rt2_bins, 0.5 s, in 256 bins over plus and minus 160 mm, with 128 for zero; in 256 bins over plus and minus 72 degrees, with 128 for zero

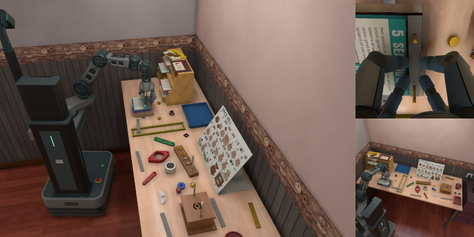R 113 -563 69, 0 0 -100, -53 -85 0, 31, tips 0 -25 158, 25 0 158, 0 25 158, -25 0 158. Base. Camera -1537 -754 1184, 79 -1 -61, 0 -100 1

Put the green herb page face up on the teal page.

0 129 128 150 128 128 128 195 128 125 128 131 128 128 128 131 128 125 128 128 128 128 128
